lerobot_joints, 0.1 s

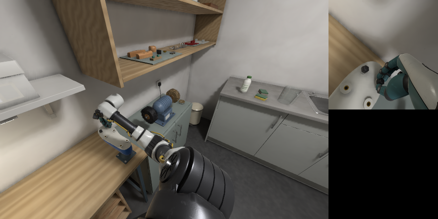R joints 30 33 92 31 -84 5, 552 -431 1024, 0 1 -100, 100 -7 0, 11, tips 15 32 124, 24 57 126, 6 59 126, -10 40 66, -21 39 59. Torso joints 417. Base. Camera 28 -86 1535, 31 -74 -60, -92 -39 1
{"j1.pos": 29.6, "j2.pos": 33.4, "j3.pos": 92.0, "j4.pos": 30.9, "j5.pos": -84.0, "j6.pos": 4.8, "grip.pos": 11, "thumb_x.pos": 15.2, "thumb_y.pos": 31.8, "thumb_z.pos": 124.0, "index_x.pos": 23.9, "index_y.pos": 56.7, "index_z.pos": 125.7, "middle_x.pos": 6.3, "middle_y.pos": 58.9, "middle_z.pos": 125.9, "ring_x.pos": -9.7, "ring_y.pos": 40.3, "ring_z.pos": 65.7, "little_x.pos": -21.4, "little_y.pos": 38.8, "little_z.pos": 59.2, "t1.pos": 417.3, "forward.pos": 0.0, "left.pos": 0.0, "turn_left.pos": 0.0}

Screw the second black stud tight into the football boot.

{"j1.pos": 30.9, "j2.pos": 25.0, "j3.pos": 91.6, "j4.pos": 7.3, "j5.pos": -88.9, "j6.pos": 26.0, "grip.pos": 0, "thumb_x.pos": 16.0, "thumb_y.pos": 45.0, "thumb_z.pos": 120.1, "index_x.pos": 22.1, "index_y.pos": 49.9, "index_z.pos": 122.8, "middle_x.pos": 6.2, "middle_y.pos": 51.7, "middle_z.pos": 122.7, "ring_x.pos": -9.7, "ring_y.pos": 40.2, "ring_z.pos": 62.8, "little_x.pos": -20.4, "little_y.pos": 39.7, "little_z.pos": 57.3, "t1.pos": 417.4, "forward.pos": 0.0, "left.pos": -0.1, "turn_left.pos": 0.0}
